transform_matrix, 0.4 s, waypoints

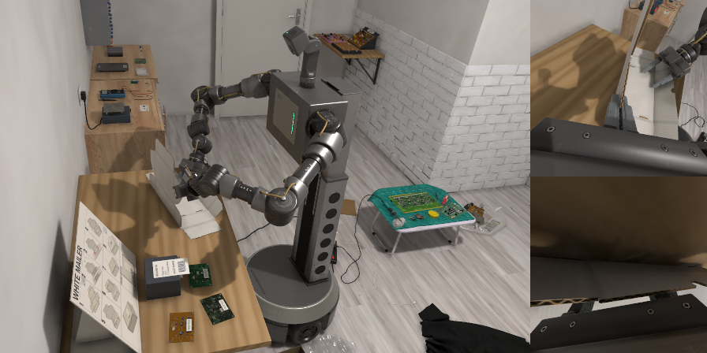R 526 -111 18, 51 50 -70, -70 72 0, 70. L 601 106 155, 22 -77 -60, -97 -25 -4, 2. Base. Camera 927 1505 1139, -37 -76 -53, -92 39 8
right matrix: -0.504 -0.696 0.511 0.526 -0.490 0.718 0.495 -0.111 -0.711 0.000 -0.703 0.018; gripper: 0.070
left matrix: 0.122 -0.968 0.220 0.601 -0.593 -0.249 -0.766 0.106 0.796 -0.037 -0.604 0.155; gripper: 0.002
base: 0.000 0.000 0.000

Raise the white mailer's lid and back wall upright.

right matrix: -0.523 -0.697 0.490 0.525 -0.505 0.717 0.480 -0.111 -0.686 0.003 -0.727 0.006
left matrix: 0.375 -0.902 0.216 0.628 -0.527 -0.399 -0.750 0.108 0.763 0.167 -0.625 0.153; gripper: 0.039
